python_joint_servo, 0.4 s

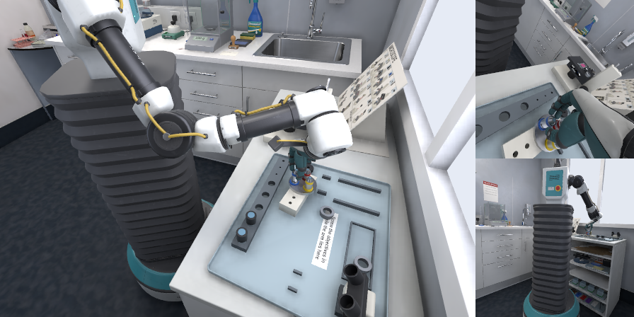R joints 24 29 79 66 -100 -81, 457 -332 906, 1 1 -100, 11 99 1, 23, tips 15 27 124, 24 66 126, 6 66 125, -10 41 66, -22 39 59. Torso joints 449. Base. Camera 224 -801 1382, 11 76 -65, 99 -16 -3
arm.servo_j([0.417, 0.515, 1.383, 1.148, -1.750, -1.407])
arm.gripper.move(0.023)
arm.move_thumb(0.015, 0.027, 0.124)
arm.move_index(0.024, 0.066, 0.126)
arm.move_middle(0.006, 0.066, 0.125)
arm.move_ring(-0.010, 0.041, 0.066)
arm.move_little(-0.022, 0.039, 0.059)
torso.move(0.449)
base.move(0.000, 0.000, 0.000)

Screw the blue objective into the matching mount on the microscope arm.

arm.servo_j([0.425, 0.512, 1.369, 1.143, -1.760, -1.412])
arm.gripper.move(0.017)
arm.move_thumb(0.015, 0.032, 0.124)
arm.move_index(0.024, 0.060, 0.126)
arm.move_middle(0.006, 0.061, 0.125)
arm.move_ring(-0.010, 0.041, 0.065)
arm.move_little(-0.021, 0.039, 0.059)
